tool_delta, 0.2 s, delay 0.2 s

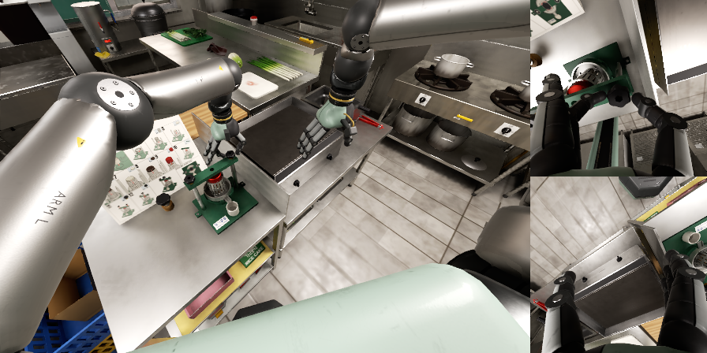R 183 394 439, 0 100 0, -97 0 -24, 126, tips 0 -75 145, 23 74 147, 0 74 147, -23 74 147. L -131 498 516, 0 100 -1, 96 0 30, 37, tips 0 29 144, 23 -87 142, 0 -26 146, -23 -84 143. Base. Camera 726, 0 78 63, 100 0 0

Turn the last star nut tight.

R500500500500500500500 L499500500501501393502t500500501i500485489m500499501r500486490 B500500500
